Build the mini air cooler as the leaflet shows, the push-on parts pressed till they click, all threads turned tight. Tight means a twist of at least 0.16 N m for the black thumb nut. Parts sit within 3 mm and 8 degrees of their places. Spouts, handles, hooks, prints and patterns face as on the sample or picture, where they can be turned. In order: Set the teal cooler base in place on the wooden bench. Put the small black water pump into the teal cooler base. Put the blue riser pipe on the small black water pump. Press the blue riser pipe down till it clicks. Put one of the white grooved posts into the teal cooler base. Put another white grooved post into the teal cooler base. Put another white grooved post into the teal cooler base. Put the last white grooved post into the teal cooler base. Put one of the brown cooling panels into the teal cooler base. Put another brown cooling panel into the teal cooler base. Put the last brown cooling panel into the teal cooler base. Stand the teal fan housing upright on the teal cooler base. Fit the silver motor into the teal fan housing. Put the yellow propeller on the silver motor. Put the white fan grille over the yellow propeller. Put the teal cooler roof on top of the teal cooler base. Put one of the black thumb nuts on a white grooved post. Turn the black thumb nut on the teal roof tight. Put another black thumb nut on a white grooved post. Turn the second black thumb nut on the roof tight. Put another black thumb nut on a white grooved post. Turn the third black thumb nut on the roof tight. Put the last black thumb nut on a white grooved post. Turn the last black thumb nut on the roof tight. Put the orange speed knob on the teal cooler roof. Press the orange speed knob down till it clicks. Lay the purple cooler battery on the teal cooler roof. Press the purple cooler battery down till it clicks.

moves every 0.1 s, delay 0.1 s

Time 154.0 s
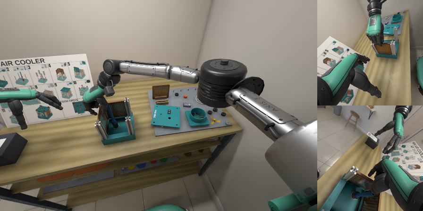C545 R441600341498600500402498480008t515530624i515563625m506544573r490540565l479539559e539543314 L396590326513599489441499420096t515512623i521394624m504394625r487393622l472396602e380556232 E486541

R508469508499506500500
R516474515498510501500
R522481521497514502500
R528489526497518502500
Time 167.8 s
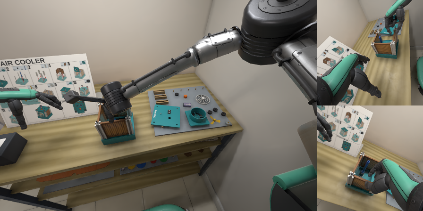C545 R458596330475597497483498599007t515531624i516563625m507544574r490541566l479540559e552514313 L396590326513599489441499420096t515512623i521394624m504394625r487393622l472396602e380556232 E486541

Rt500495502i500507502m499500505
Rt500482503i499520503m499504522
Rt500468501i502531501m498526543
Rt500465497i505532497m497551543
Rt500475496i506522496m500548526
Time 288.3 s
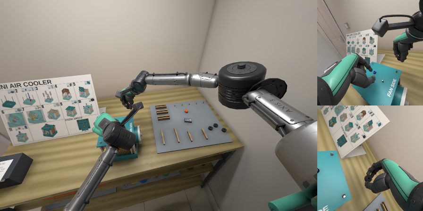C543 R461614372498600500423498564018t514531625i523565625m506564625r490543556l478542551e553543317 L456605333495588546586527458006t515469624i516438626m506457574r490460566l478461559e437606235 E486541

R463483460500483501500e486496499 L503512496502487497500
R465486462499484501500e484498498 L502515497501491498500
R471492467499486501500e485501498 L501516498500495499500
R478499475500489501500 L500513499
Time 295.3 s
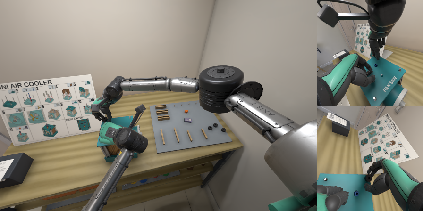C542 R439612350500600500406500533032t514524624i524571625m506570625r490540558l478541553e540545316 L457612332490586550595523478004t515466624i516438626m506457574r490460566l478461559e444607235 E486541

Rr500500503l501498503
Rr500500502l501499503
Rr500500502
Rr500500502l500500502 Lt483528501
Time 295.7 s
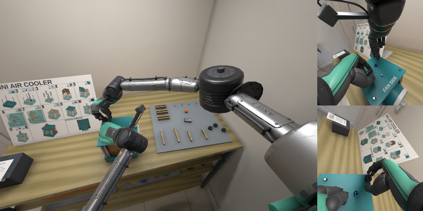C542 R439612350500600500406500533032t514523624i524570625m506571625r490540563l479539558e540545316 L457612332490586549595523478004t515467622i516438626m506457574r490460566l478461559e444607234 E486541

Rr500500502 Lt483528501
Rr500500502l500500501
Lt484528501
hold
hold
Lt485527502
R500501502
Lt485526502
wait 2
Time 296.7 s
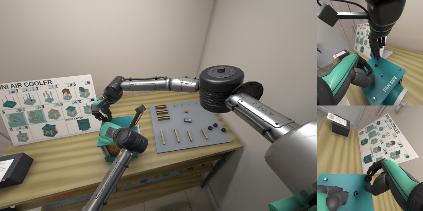C542 R440612350500600500406500533032t514523624i524570625m506571625r490540566l479539560e540545316 L457612332490586549595523478004t516466623i516438626m506457574r490460566l478461559e444607234 E486541

R495501504 Lt485527501
R490501504
R483501498
R478502493 Lt486528501
R475501499t502503500
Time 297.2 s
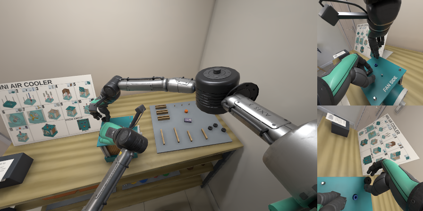C542 R436612350500600500406500533035t513520625i524570625m506571625r490540566l479539560e537546315 L457612332490586549595523478003t516466623i516438626m506457574r490460566l478461559e444607234 E486541

R476501512t502508499
R488502524t500510499e480512489
R502503528t496509498 Lt491520502i500502499
R517503521t495504499 Lt497500500i501509497m500500498r500500499l501500499
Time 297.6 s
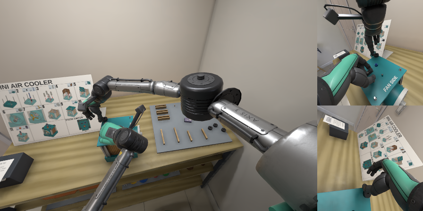C542 R429612350500600500406500533035t520520625i524570625m506571625r490540566l479539560e527548312 L457612332490586549595524478003t517466623i516439626m506457574r490460566l478461559e444607235 E486541

R524502509t496499500 Lt499489497i502515494m500500497r500500497l501500497
R521501493t498497501 Lt499482494i504521491m500500497
R511502482t500494501 Lt498487495m500500497r500500497l501500497
R494501478t501494501 L497514502t497491497i502512495m500500497r500500497
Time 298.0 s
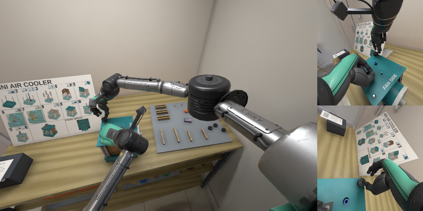C542 R436612355500600500406500534026t513529623i524570625m506571625r490540566l479539560e534549314 L457614331490587548595524478000t521457620i517448622m506457571r490460563l479461557e444607234 E486541

R481501482t504495501 L497515501t497495499i502508497m500500497r500500497l500500498
R474501495t506499501 L498516501t496499500i501503499m500500497r500500497l500500498
R475502510t507506500 L498517501t495503501i500500501m500500497r500500497l500499498
R486503523t503511499 Lt495506502i499498501m500500497l500499498
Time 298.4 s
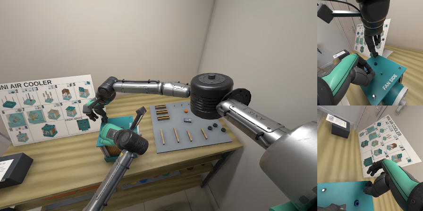C542 R433612348500600500406500533040t512515625i524570625m506571625r490540566l479539560e532549314 L457614332489586549594525478000t521457620i518448622m506456568r491460560l479461554e443607234 E486541

R500503528t497512499 L497518502t494508503i498496502r499499499
R516503523t493509499e509499504 Lt494508503i498494502m500499499r499498500l500499500
R524503510t491502500e524496511 Lt494509504m500499501l500500501
R521503494t493496501 Lt495508503m500500502r500499501
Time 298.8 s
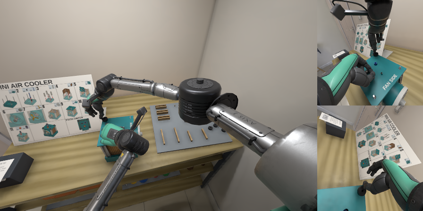C542 R430612355500600500406500533027t521528624i524570625m506571625r490540566l479539560e528550312 L458614332489586550594524478000t521458620i517448622m506456565r490460558l479460552e444607234 E486541

R511502482t496490502 Lt495505502i500499501
R495503479t500489502 Lt495501501i500504500m500500499r500499500
R481503482t505491501 Lt496496500i501508498r500499498l500499499
R474503496t507497501 Lt496494499i501509497m500499498l500499498
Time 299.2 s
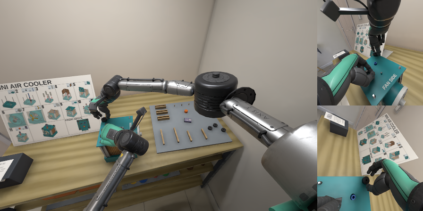C542 R437612352500600500406499534029t508527624i524570625m506571625r490540566l479539560e536548315 L457614331489586550594525478000t521457620i517447622m506456566r490458559l478460553e443607234 E486541

R474503510t508504500 Lt496498500i501506498m500499498r500499498
R486503523t505510500 Lt495502501i500502500
R500503528t499513499 Lt495505502i500499501
R516503523t494510499 Lt494507503i499497502
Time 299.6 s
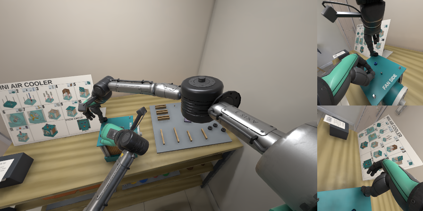C542 R429612351500600499406500533039t522517625i524570625m506571625r490540566l479539560e527550312 L457614332489586550594525478000t521456620i517447622m506455564r490457557l478459551e444607234 E486541

R524503513t489504499 Lt494509503i499495502m500501501r500501501l501500501
R522503496t490496501e530496512 Lt494510503i498494502m500501502r500501502l501501502
R515503485t493487503e526494509 Li498493503m500501504r500501503l501501503
R505503484t498485503e515496505 Lt494509503i499495502r500501503
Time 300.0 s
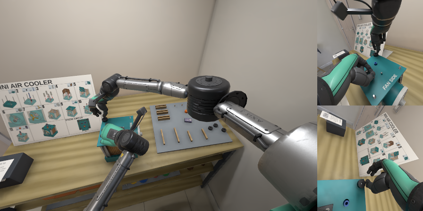C542 R436612355500600500406499534019t514536621i524570625m506571625r490540566l479539560e534550314 L457614331489586550594525478000t521457620i517447622m506456564r490458558l479459552e444607234 E486541

Rt503486502e505500501 Lt495505502i500499501
R497504499t505491501 Lt495501501i500503500m500500499r500500499l500500499
Rt504498501 Lt495497500i500507498m500499498r500499498l500499498
Rt503503500 Lt496495499i501508497m500500497r500499497
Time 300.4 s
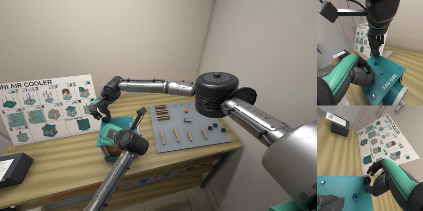C542 R437612351500600500406500533035t512520624i524570625m506571625r490540566l479539560e538549315 L457614332489586550594525478000t521457620i517447622m507456567r490459560l479460554e444607234 E486541

Lt496497499i501506498m500500497l500499498
R497501501 Lt495502501i500502500m500500498r499499498
R490502496 Lt495503502i500501501
R481502493t501502500 L498518501m500499499
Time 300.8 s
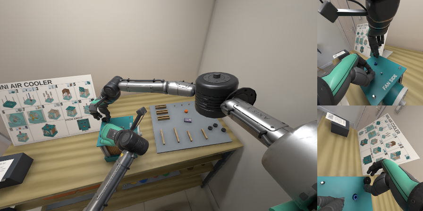C542 R437612350500600500406500533034t514522624i524570625m506571625r490540566l479539560e537549315 L457614332489586550594525478000t522456620i517448621m507456564r490457557l478458552e444607234 E486541

R475502500t502504500
R476502512t502507499 Lt494505502i499499501r500500499
R487502523t499509499 Lt494508503i499497502
R501502528t496508499 Lt494509503i499495502m500501502r500500501l500500501
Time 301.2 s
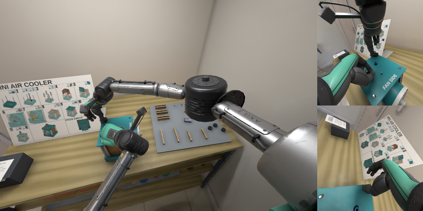C542 R429612350500600499406500533036t519519625i524570625m506571625r490540566l479539560e529550313 L457614332489586550594525478000t522456620i517447622m507455563r490457556l478458551e443607234 E486541

R516502522t494504499 Lt494510503i499494502m500501503r500501502l501501502
R524503509t495500500e526497511 Lt493511504i498493503m500501504r500501503l501501503
R520502493t497497500 Lt494509503i499495502m500501504r500501503l501501503
R512502483t499494501 Lt494505502i499499501m500500502l500500501
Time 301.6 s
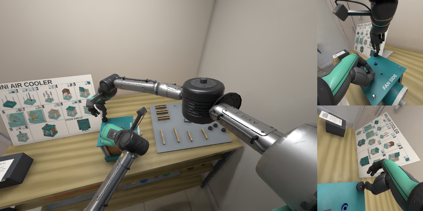C542 R434612356500600500406500533024t514531623i524570625m506571625r490540566l479539560e531550313 L457614332489586550594525478000t522457620i517447622m507456566r490458558l478459553e444607234 E486541

R504502485t502493501 Lt495502501i500502500m500499499r500500499l500500499
Rt506494502 Lt495500501i500505500m500500497r500499497l500499498
Rt506497501 Lt495499500i500506499m500500497l500499498
Rt504498501 Lm500500497r500499498l500499498
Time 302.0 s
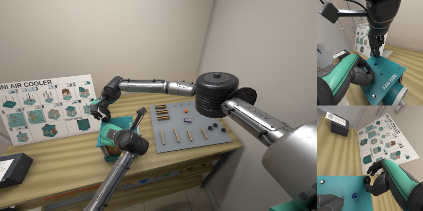C542 R437613351500600500406500533032t512523624i524570625m506571625r490540566l479539560e538549315 L457614332489586550594525478000t522456620i517447622m507456566r490458559l478459553e443607234 E486541

Rt502501500 Lt495502501i500502500m500499498r500499498
Rt500501500 Lt495504502i500499501
Rt500502500 Lt494508503i499496502
L498517501t494509503i499494502m500500502r500501501l501501501
L498515501t494510504m500501503r500501503l501501502
Rt500502499 L497511501m500501504r500501504l501501503
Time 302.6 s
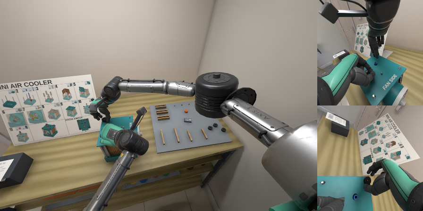C542 R437613351500600500406500533033t515522625i524570625m506571625r490540566l479539560e538549315 L457614332489586550594525478000t522457620i517447622m507455564r490457556l478459551e444607234 E486541

L497505502t494507503i499498502
L497498502t494502501i500503500m499500500r500500499l501500500
L497491503i501505499m500499498l500499498
Rt499503500 L498489502498501500500t495503501i500501499m500500497r500499497
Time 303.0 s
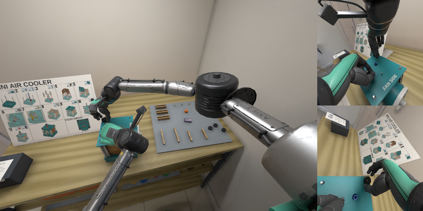C543 R437613350500600500406500533034t516522624i524570625m506571625r490540566l479539560e538549315 L457613331489587548594524478000t520458621i517445623m507456567r490458560l479460554e444607234 E486541

Rt499504500 L499491502497501500500t497510503i498491502m500500505r500502506l500500504
L499499502m500501505r500502507l501502506
Rt499505499 L499503502i499493502
Lm500500502r500500502l500501503
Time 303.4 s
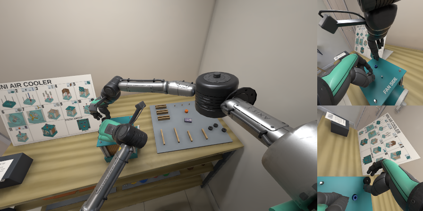C543 R437613350500600500406500533034t516521625i524570625m506571625r490540566l479539560e538549315 L457611332490589545594523476003t515467624i516440625m507456570r490460563l479460556e445607236 E486541

Rt498505499 Lm500500502r500500502
Lm500500502
R500500500t498506499 Lm500500502
Lm499500502
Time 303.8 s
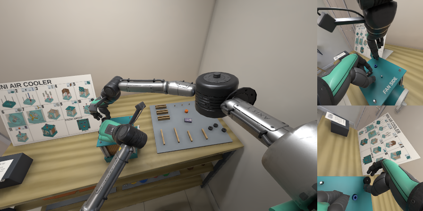C543 R437613350500600500406500533033t515522624i524570625m506571625r490540566l479539560e538549314 L456611332489589545594523476007t515469624i516438625m507456572r490460566l478461559e445607236 E486541

hold
Lm500500501
Rt499506499
hold
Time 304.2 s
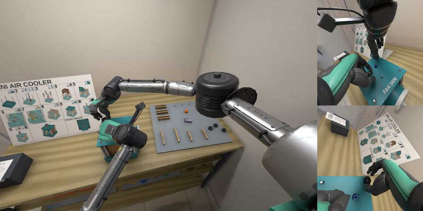C543 R438613350500600500406500533033t515523624i524570625m506571625r490540566l479539560e538549315 L456611332490589545594523476007t515469624i516438625m506457574r490460566l478461559e445607236 E486541

L500500500501500500500
L501501499502499500500
L501503499
L500506500
L500506500
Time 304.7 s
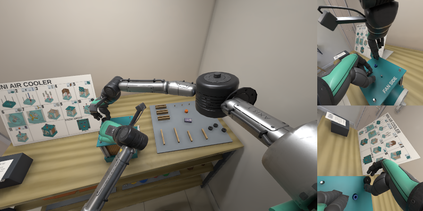C543 R438613350500600500406500533032t515523624i524570625m506571625r490540566l479539560e538549315 L457612332489588547594524477006t515468624i516438625m506457574r490460566l478461559e445607235 E486541

hold
L499505501
Lt498504501
Rt500505499
Lt497505501
hold
Rt500505500 L498507501t497506501
L498510501t497506501
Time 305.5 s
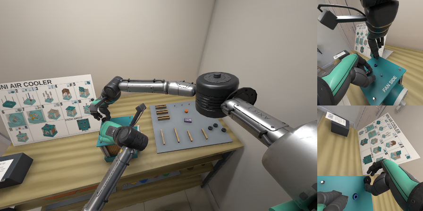C542 R438613350500600500406500533032t515524624i524570625m506571625r490540566l479539560e538549315 L457612332489588547594524477004t516466624i516438625m506457574r490460566l478461559e445607235 E486541

L498512501t496507502
L498514502
L498514502t494509502
Rt501504499 Lt494510502
